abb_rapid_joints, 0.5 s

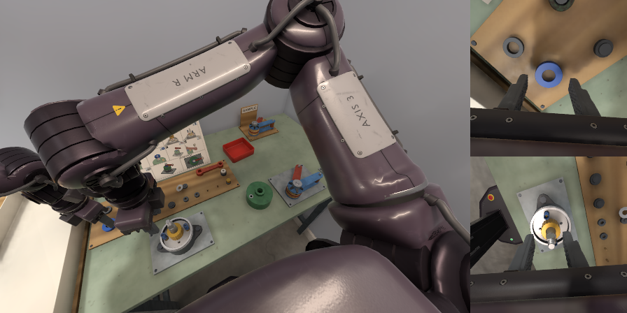R joints 124 3 -101 106 -69 29 -61, 353 80 180, 1 4 -100, 98 -21 0, 39. L joints 112 46 -127 97 -67 13 -86, 503 272 44, 0 -1 -100, -70 -72 1, 57. Torso joints 727. Base. Camera 128 -32 571, 62 -30 -72, -44 -90 0
T_ROB_R: MoveAbsJ [124.0,2.8,-100.8,106.4,-68.9,28.7,-61.1], vmax, fine, tool0;
T_ROB_R: g_MoveTo 38.9;
T_ROB_L: MoveAbsJ [111.8,45.7,-127.1,96.5,-67.2,12.6,-85.8], vmax, fine, tool0;
T_ROB_L: g_MoveTo 57.0;
Set_torso [727.4];
Set_base [0.0,0.0,0.0];

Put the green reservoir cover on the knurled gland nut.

T_ROB_R: MoveAbsJ [124.1,14.2,-103.1,116.8,-70.3,25.8,-21.2], vmax, fine, tool0;
T_ROB_R: g_MoveTo 109.9;
T_ROB_L: MoveAbsJ [111.8,45.8,-127.1,96.5,-67.2,12.7,-85.9], vmax, fine, tool0;
Set_base [0.1,-0.1,0.0];
